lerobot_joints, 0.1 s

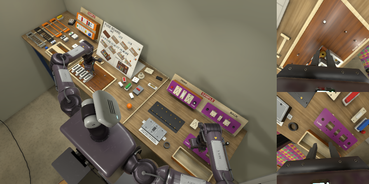R joints 107 69 -118 110 -76 1 85, 423 -337 133, 0 0 -100, 71 -71 0, 37. L joints 97 70 -128 59 -63 18 -156, 434 613 59, -1 -1 -100, -85 -52 1, 21. Torso joints 806. Base. Camera -50 -287 1270, 41 35 -85, 65 -76 0
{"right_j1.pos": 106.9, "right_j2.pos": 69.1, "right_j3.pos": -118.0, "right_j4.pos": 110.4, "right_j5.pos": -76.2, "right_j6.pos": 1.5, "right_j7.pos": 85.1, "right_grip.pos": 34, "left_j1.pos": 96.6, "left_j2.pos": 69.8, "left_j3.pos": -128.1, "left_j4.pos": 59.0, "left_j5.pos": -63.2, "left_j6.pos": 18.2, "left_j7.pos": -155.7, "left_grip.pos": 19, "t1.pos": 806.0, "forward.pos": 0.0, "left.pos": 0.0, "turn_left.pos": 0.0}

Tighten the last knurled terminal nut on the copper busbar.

{"right_j1.pos": 106.9, "right_j2.pos": 69.1, "right_j3.pos": -118.0, "right_j4.pos": 110.4, "right_j5.pos": -76.2, "right_j6.pos": 1.5, "right_j7.pos": 85.1, "right_grip.pos": 34, "left_j1.pos": 96.7, "left_j2.pos": 69.7, "left_j3.pos": -128.2, "left_j4.pos": 58.8, "left_j5.pos": -63.3, "left_j6.pos": 18.3, "left_j7.pos": -156.1, "left_grip.pos": 33, "t1.pos": 806.2, "forward.pos": 0.0, "left.pos": -0.2, "turn_left.pos": 0.0}
